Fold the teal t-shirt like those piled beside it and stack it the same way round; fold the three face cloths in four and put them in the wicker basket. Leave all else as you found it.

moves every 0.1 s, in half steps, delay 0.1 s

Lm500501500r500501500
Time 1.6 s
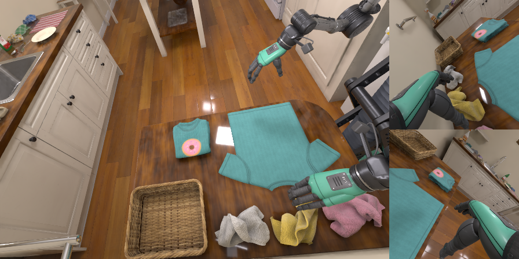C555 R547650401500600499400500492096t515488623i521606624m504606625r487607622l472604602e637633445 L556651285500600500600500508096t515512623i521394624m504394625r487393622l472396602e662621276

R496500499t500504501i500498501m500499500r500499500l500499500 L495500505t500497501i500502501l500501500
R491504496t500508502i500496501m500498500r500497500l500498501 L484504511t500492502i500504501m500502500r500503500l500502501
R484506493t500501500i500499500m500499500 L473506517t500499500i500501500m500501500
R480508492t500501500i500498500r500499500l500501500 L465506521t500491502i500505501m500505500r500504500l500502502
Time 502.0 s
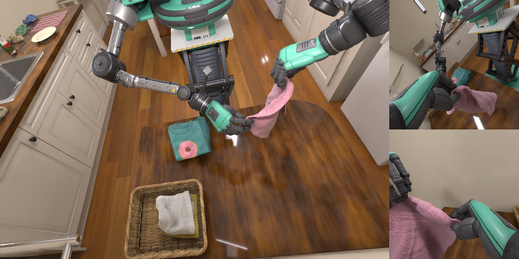C555 R519634340581558505518482403000t515548621i524555625m504555625r487549622l472551609e398601395 L546607353490599503596511472000t521456622i522441627m504448625r487452622l473450609e592589416

R483460507484506523500 L515516503
R485460507486506523500 L515516501
R487458509486506521500 L513516502
R491458508486506523500 L511514502
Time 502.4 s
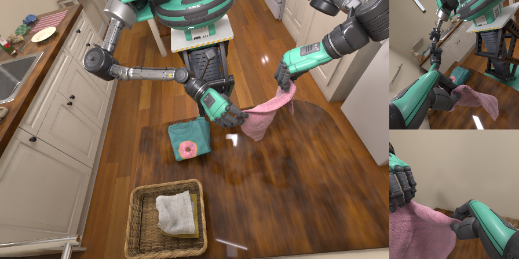C555 R514627341570571493517475405000t515548621i524555625m504556626r487549622l472551609e395595393 L549610353490599503596511472000t521456622i522441627m504448625r487452622l473450609e593589418

R495460507486506523500e508462480 L511514504
R500464508488504523500 L511514502
R502466508488504523500 L511514502
R503468507490506524500 L509512502
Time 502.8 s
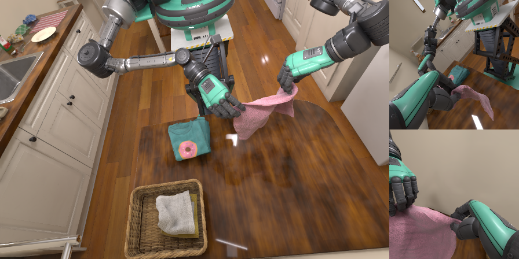C555 R513619342558580483518468407000t515548621i524555625m504556626r487549622l472551609e396588389 L552614354490599503596510472000t521456622i522441627m504448625r487452622l473450609e594590419

R506468509492506524500 L507512503
R505468507492506522500i495480491 L506512501
R507470507494506520500 L506512501
R507472507496506519500 L506512501
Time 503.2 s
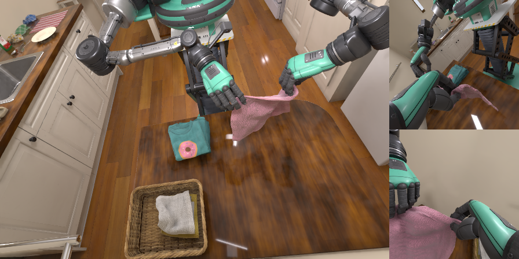C555 R513612343543587476520465408000t515548621i525555626m504556626r487549622l472551609e402582385 L553616354490599503596511472000t521456622i522441627m504447625r487451622l473450609e595591420

R509472506498506519500m501488494 L506510501
R509472504499508516500r500499500 L506510501
R509474504501508516500e534466485 L507510503
R509476506501506514500t504527484 L507510503
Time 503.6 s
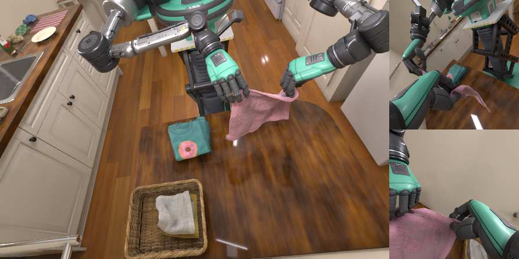C555 R515607344529591472520465408000t516548621i527555626m504555626r487549622l472551609e409577382 L554619354490599503595511472000t521456622i522441627m504447625r487450623l473450609e595591421

R509476504503506514500 L504510501r501506497
R509476504504508511500 L504510501
R509478502506508509500i492480491 L506510501
R507480503507508507500 L506510501r502506497
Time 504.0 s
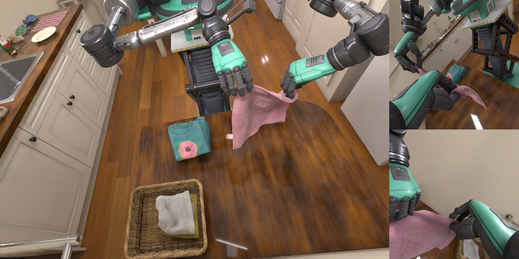C555 R517603345519594473519469407000t516548621i527555626m504555626r487548622l472551609e417572380 L555620354490599503595511472000t521456622i522441627m504447625r486450623l473450609e595592421

R506480501507506507500 L506510501
R504482499507506505500i494479490
R500486498 L507508503
R498490498
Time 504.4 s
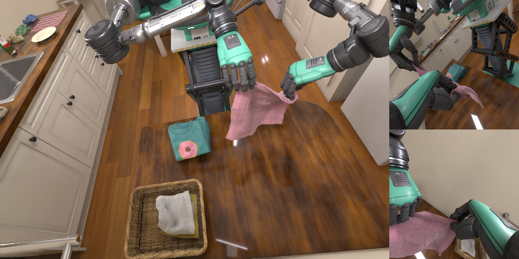C555 R518600346513597477516475404000t515548621i525556626m503555625r487548622l472551609e422569379 L555621354489599503595511472000t521456622i522441627m504447625r487450622l473450609e595592422

L504506501
hold
hold
hold
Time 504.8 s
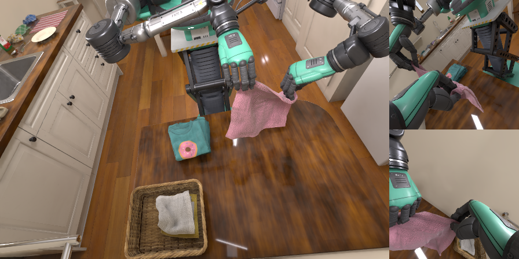C555 R519600346512597478516476404000t515548621i522556626m503555625r487548622l472551609e423569379 L555622354489599502595511471000t521456622i522441627m504446625r487450622l473450609e595592422

hold
hold
hold
hold
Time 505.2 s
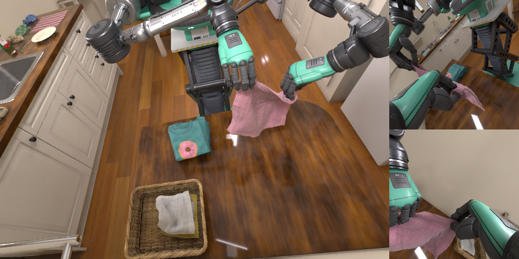C555 R519600346512597478516476404000t515548621i522556626m503555625r487548622l472551609e423569379 L555622354489599502595511471000t521456622i522441627m504446625r487450622l473450609e595592422

hold
hold
hold
hold
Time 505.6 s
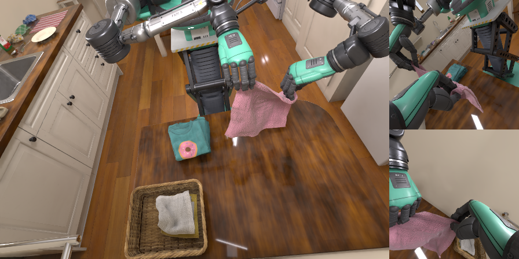C555 R519600346512597478516476404000t515548621i522556626m503555625r487548622l472551609e423569379 L555622354489599502595511471000t521456622i522441627m504446625r487450622l473450609e595592422

hold
L496508501
L488512500
L485514499502498498500
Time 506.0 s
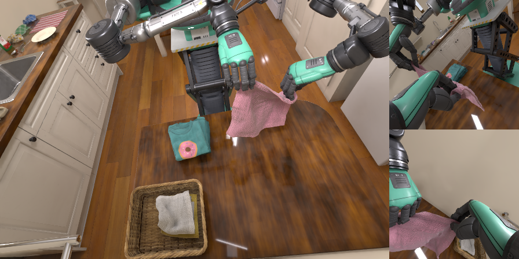C555 R519600346512597478516476404000t515548621i522556626m503555625r487548622l472551609e423569379 L554622354489599502595511472000t521456622i522441627m504446625r487450622l473450609e595593422

L488512500
L492510502t498478489i498520492m501507496r501502498l499498500
L496510501t496494498i498510496m500501498r500496499l500495500
L498510500t494509502i498500499m500494500r500489500l500492500
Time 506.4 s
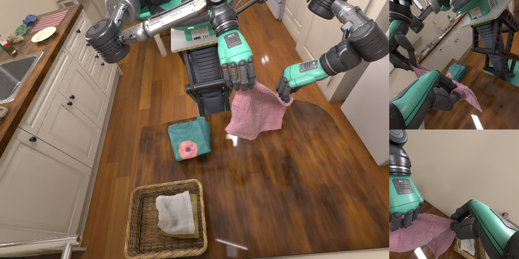C555 R518600346512597478516476404000t515548621i522556626m503555625r487548622l472551609e423569379 L552624354490599503595511472000t521456622i523441627m504447625r488451621l473450609e594594421

L500510500t493508502i497502499m500497500r500492500
L500508500t493514502i498497499m500493500r500489500l500489500
R500498500500500500500 L498506500t496508501i499499499m500497500r500494500l500494500
L498504500t498509500i500493499m500491499r500491500l500492500
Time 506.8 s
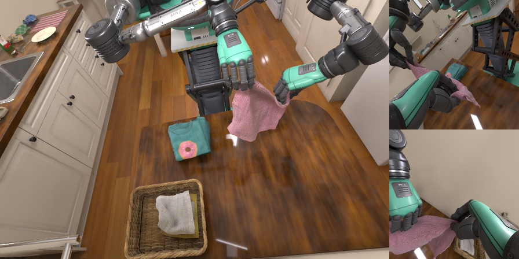C555 R518599346512597478515476404000t515548621i522556626m503555625r487548622l472551609e423569379 L551626354490599503596510472009t515465624i521442626m504441626r488440621l473441609e594594421

L498504500t501500500i501498500m500499500r500499500l500498500
L498504500t502504499i501493500m500495500r500496500l500494500
Lt502501500i500497501m500499501r500499500l500497500
L498502500t501507500i500492500m500493500r500494500l500492500
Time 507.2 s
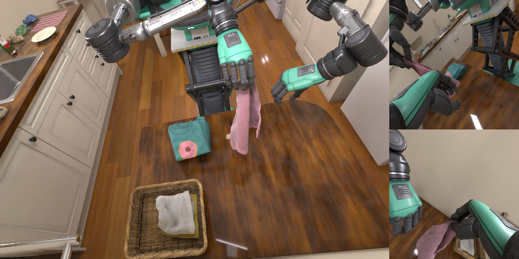C555 R518599346512597478515476404000t515548621i522556626m503555625r487548622l472551609e423569379 L551627354490599503596510472020t514471625i521436625m504435625r488434621l472434609e594595421

Lt500502500i500498500m500498500r500499500l500498500
Lt500506500i500494500m500493500r500494500l500493500
L500500500t500505500i500495500r500495500l500495500
hold
